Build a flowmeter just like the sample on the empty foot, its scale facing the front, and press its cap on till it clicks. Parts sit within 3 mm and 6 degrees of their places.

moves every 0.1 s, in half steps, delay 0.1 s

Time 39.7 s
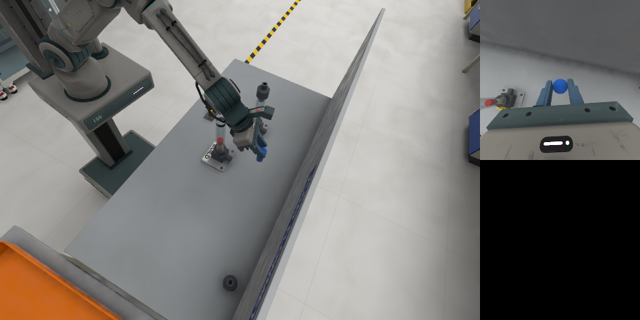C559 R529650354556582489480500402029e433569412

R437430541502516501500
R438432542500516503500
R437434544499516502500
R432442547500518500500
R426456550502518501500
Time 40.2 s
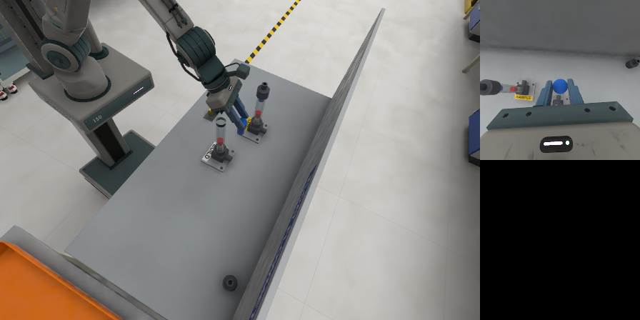C559 R511633366553582480465500406029e414554427

R424482553500512503500
R424506553
R437524544
R454528532
R477518518
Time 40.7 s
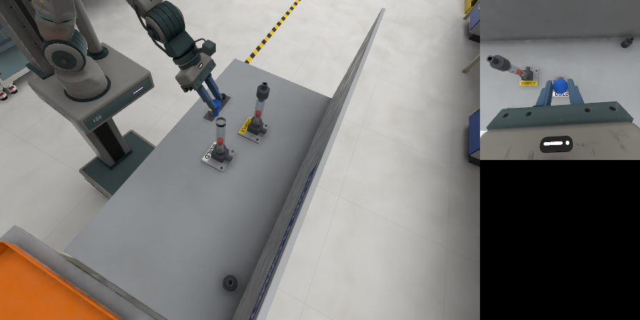C559 R493634378552583478460500408029e396546433

R494506508500500500500
R500502500
hold
R500500500
hold
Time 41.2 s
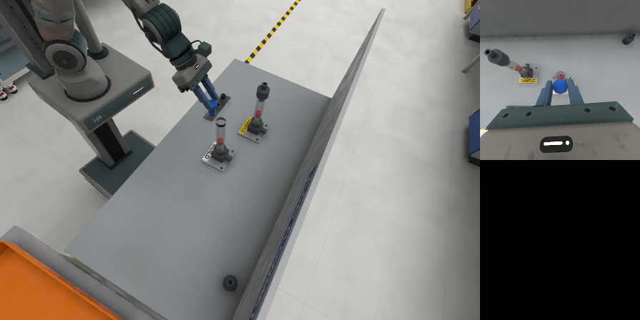C559 R492635379552583478460500408029e396546433

hold
hold
R518504491
R534506484
R537510484
R527510489
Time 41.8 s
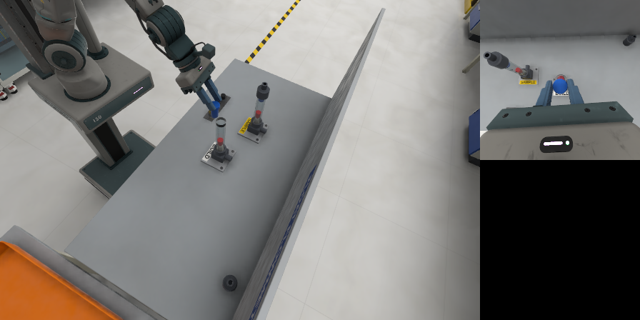C559 R497636377551583478460500408029e402548433

R514512493
R505514497
R500520500
R497524500
R497528500
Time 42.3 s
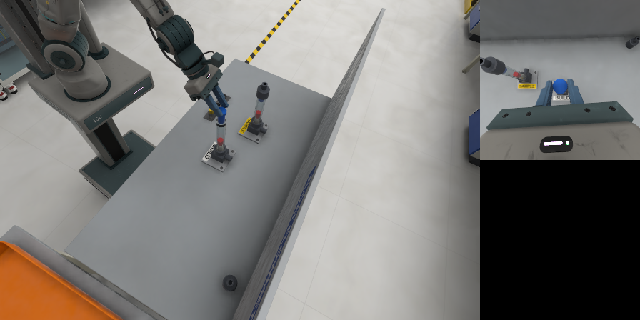C559 R500640376552583478460500408029e406550432

R500532500
R500532500
R500528500
R498516499
hold
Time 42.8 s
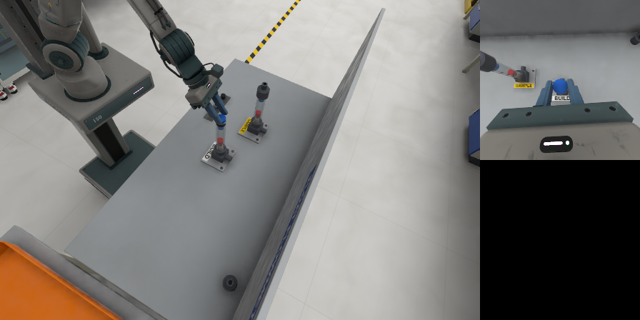C559 R500648376552583478460500408029e409551430

hold
hold
R500504500500500500523
hold
hold
hold
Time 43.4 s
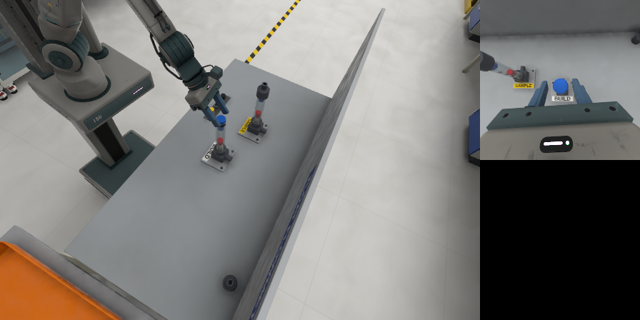C559 R500649376552582478460500408052e409551430

R499498502
hold
hold
hold
R500474497500500500518
R500450487
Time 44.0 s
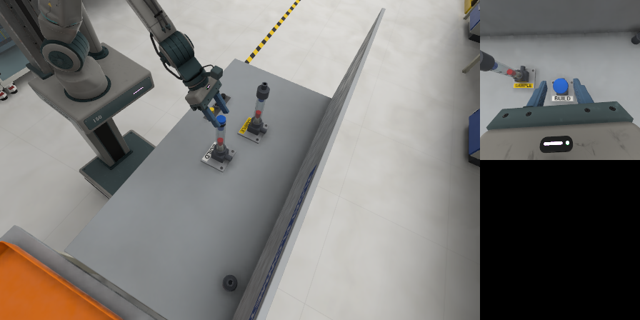C559 R500648376552583478460500408054e408550430

R501454456498502499500
R503474419498506496500
R504502399497508495500
R502522395495508493500
R502532395495508493500
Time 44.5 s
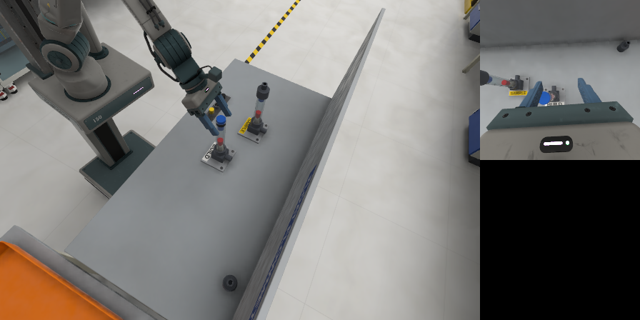C559 R500641358553581474457500410070e412553422

R504532393495508493500
R504532393495508493500
R502532395496508492500
R502532395498508493500
R502532395497508495500
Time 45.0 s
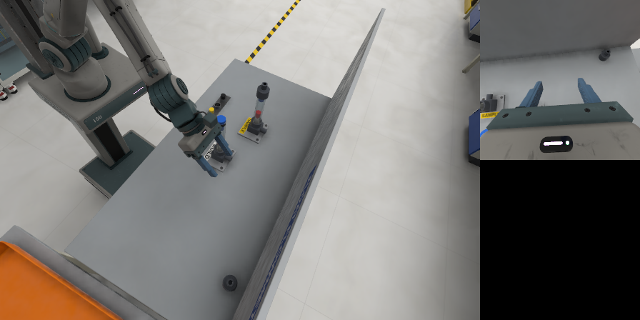C559 R502650329556576467450499413070e420562403

R504532396495508493500
R502532395495508493500
R501530393495508493500
R502530395495508493500
R504532396496508492500
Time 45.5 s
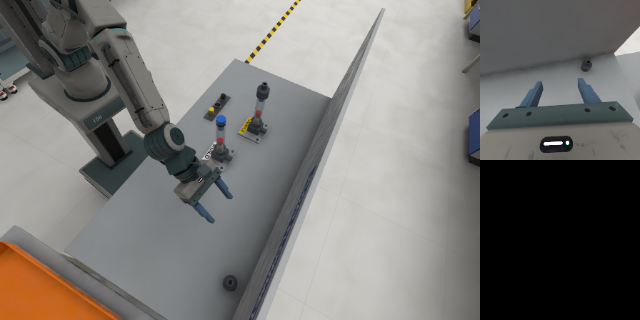C559 R502659300557572460443499418070e425576384

R506534397496508492500
R509544400494508492500
R511554410494508492500
R514570425
R518580442
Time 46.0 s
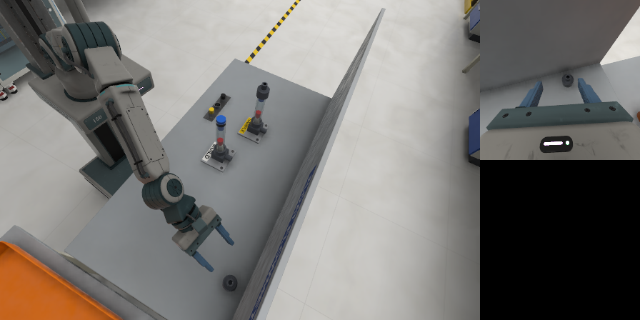C559 R504671274558567454438500422070e428599368

R518574466
R514554483
R508526496
R503510500
hold
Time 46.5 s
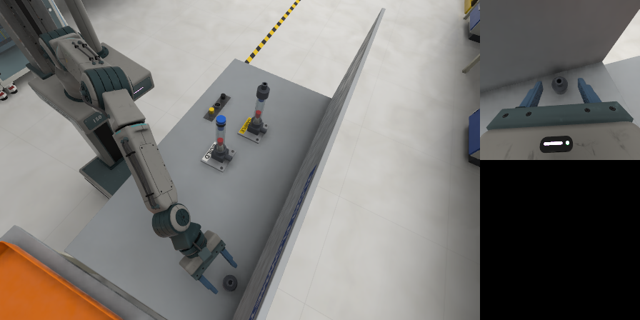C559 R507686267558566453438500422070e430613363

hold
R510522498
R518544491
R520558488
R519552490
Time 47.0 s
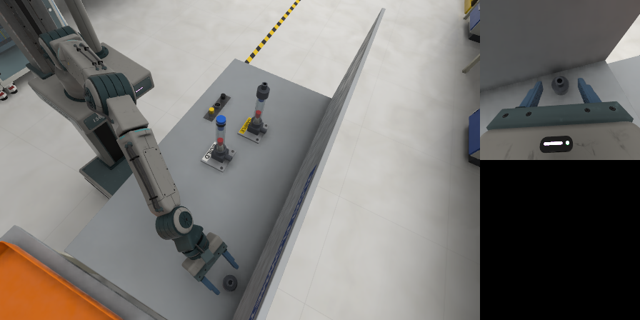C559 R510692266558567454438500422070e432623361

R515546492
R512538492
R505522494
R501506498
hold
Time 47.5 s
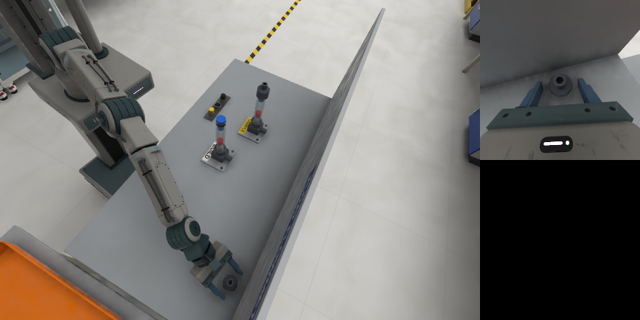C559 R513702264558567454438500422070e432635360

hold
R500500500500500500460
R500498500500500500460
R500498500500500500460
R500500500500500500490
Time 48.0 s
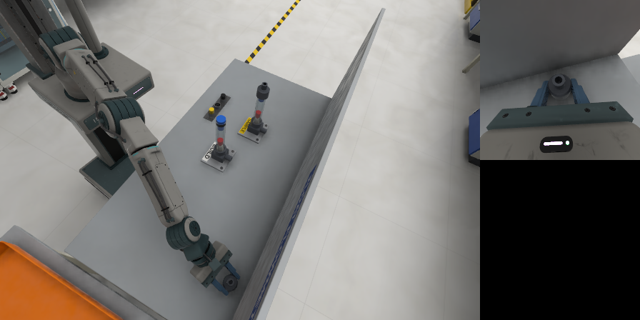C559 R513702264558567453438500422043e432635360

R500500500500500500490
R500500500500500500490
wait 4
R500474500
R497446503
R497420513
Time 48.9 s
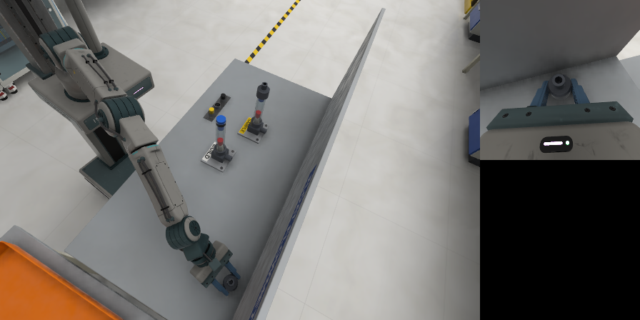C559 R513696264559566453438500422043e432629361

R495408525
R489406541500498500500
R485416555500494500500
R484434568502482501500
R485448576502470501500
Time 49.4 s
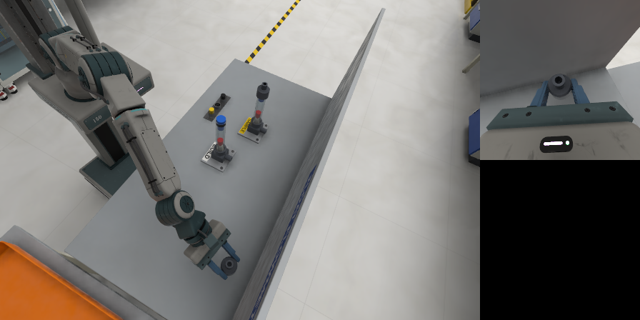C559 R510674276561566457442500418043e429600368

R482456587502468501500
R480458598500472500500
R479460603501474498500
R479462600503474500500
R477462598502474501500
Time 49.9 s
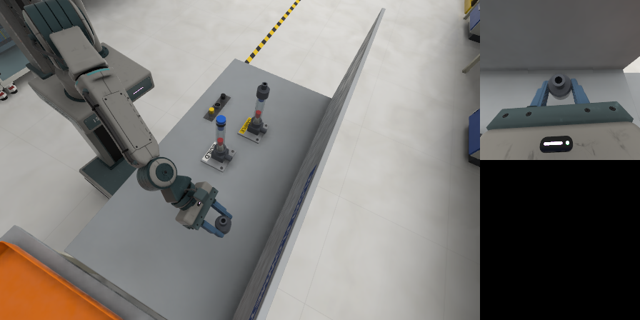C559 R504662302570566474465500406043e413577373

R479462600502474501500e464440540
R477460601502474501500e467444543
R477460598500474500500e465448544
R476462597500474500500
R476462600503474500500
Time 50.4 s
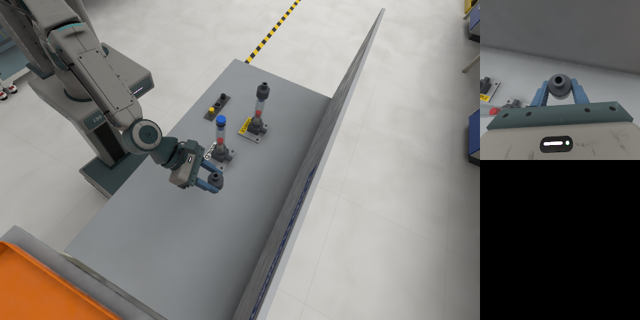C559 R498652329574566491488499401043e403562384

R477460601503474500500
R479460600500474500500
R478468594502472501500
R479476590502474501500
R478484591502482501500
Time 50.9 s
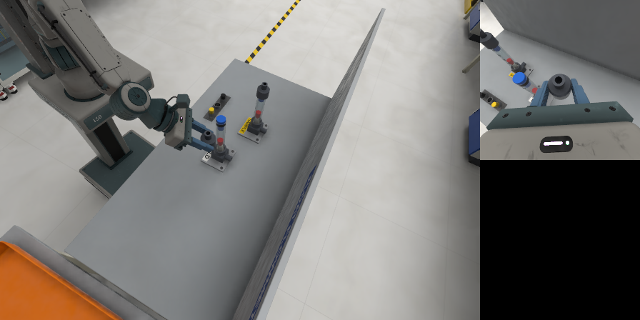C559 R492642355574566509512500401043e395552397

R477488596
R480496583
R485502561
R491504532
R497500513
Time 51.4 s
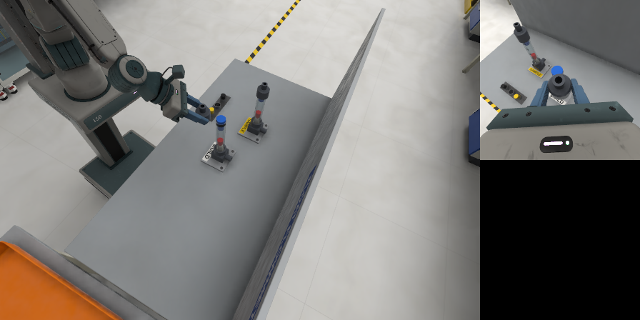C559 R487641374574567511515500401043e389547408

R500500503
hold
hold
hold
R519502503
R537504505
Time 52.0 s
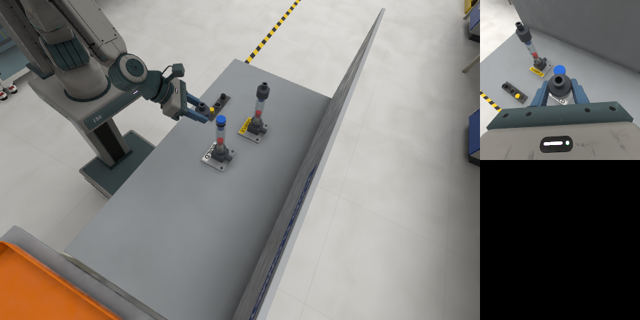C559 R487642374574567511515500401043e390547408

R550506506
R550504506
R542506506
R529510503
R514512502
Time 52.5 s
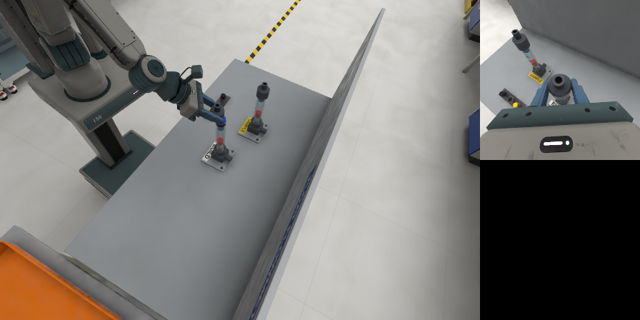C559 R499643376573567512516500401043e397550404

R503514500
R497520500
R500524500
R500528500
R500528500
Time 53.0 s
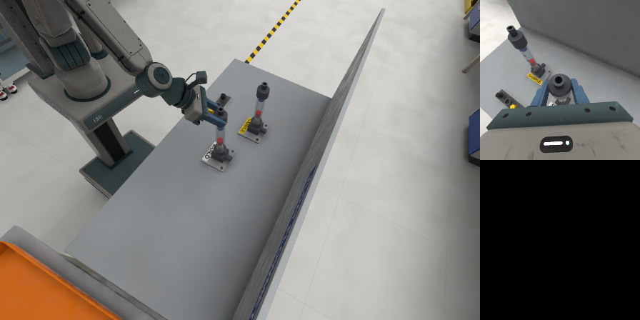C559 R501649376574567512515500401043e399552400

R498518499
hold
R499506502500500500500
hold
hold
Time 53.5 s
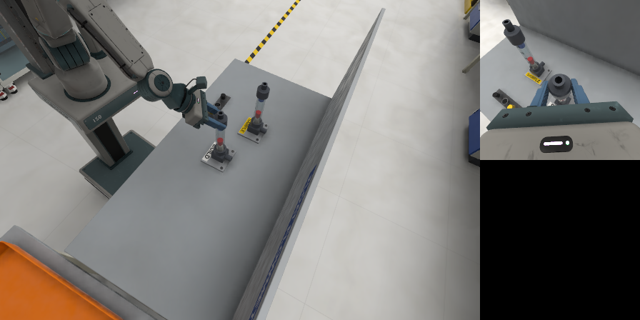C559 R500651376574566512515500401043e399553399

hold
R500510500
R500516500
R500520500
R503522500
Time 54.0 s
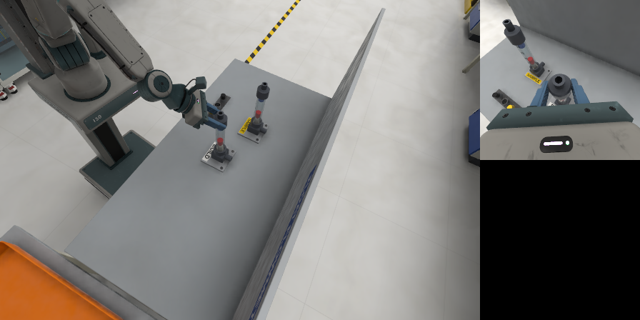C559 R500651376575565512515500401043e400553398

R503524500
hold
hold
hold
R498512499
R498506499
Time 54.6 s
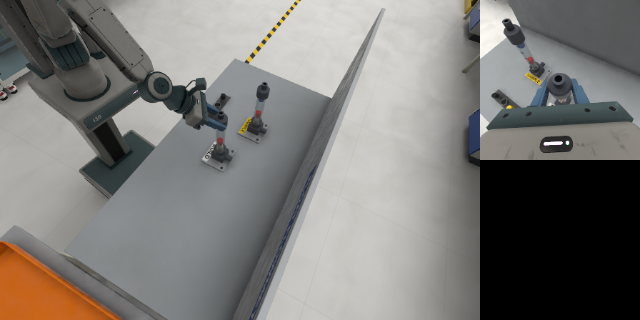C559 R501652377575565512516500401043e400554398

R498500499
R498494499
hold
hold
R498502499
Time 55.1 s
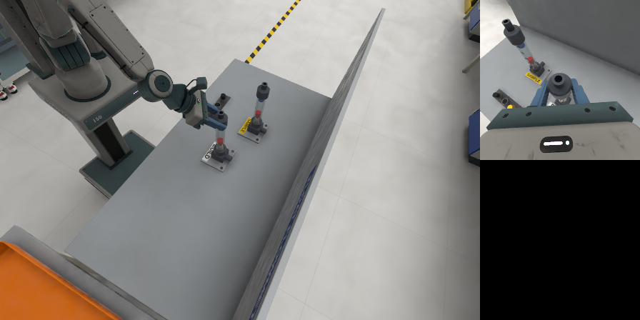C559 R501652376574566512515500401043e400553399

R500506500
R500506500
hold
hold
R498502499500500500537
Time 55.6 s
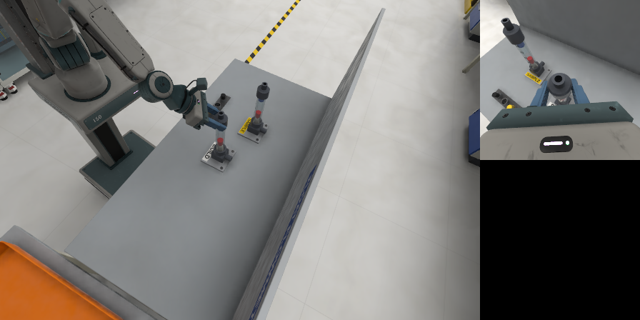C559 R501652376574566512515500401043e400554398

hold
hold
hold
hold
hold
R483490499
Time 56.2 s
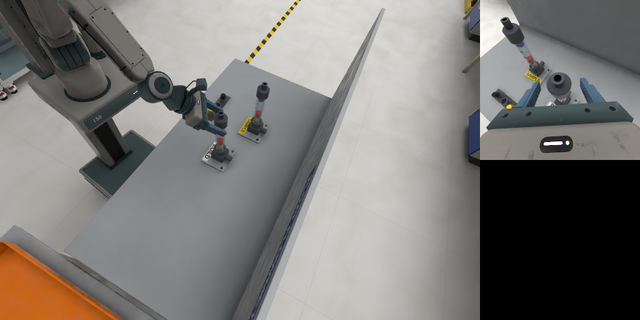C559 R500653376574566512515500401080e400554398

R461480496
R441470492
R431466489
R427464488
R430466490
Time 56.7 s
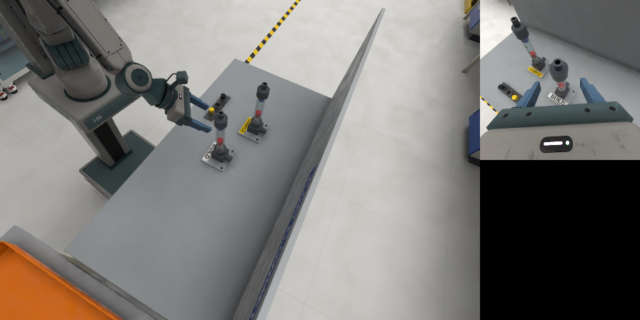C559 R485645374574566511515500401080e389548407

R443472493
R460480495
R480490496
hold
R500500500
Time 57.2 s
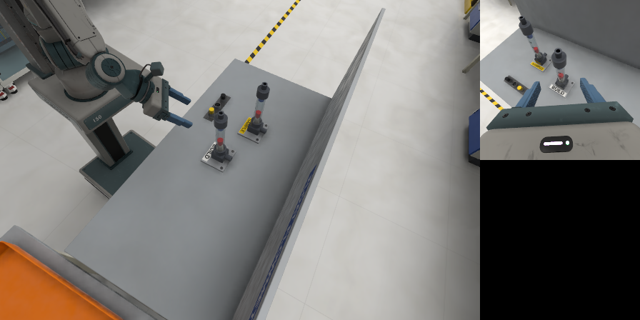C559 R476640373574566512515500401080e383545412

hold
hold
hold
hold
hold
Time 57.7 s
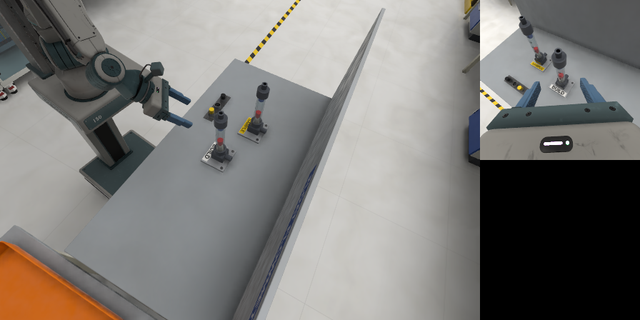C559 R476640373574566512515500401080e383545412

hold
hold
hold
hold
hold
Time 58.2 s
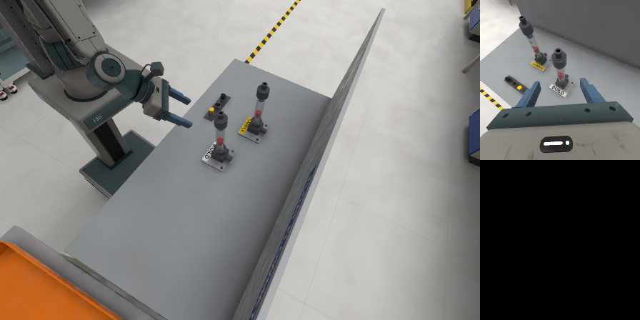C559 R476640373574566512515500401080e383545412

done
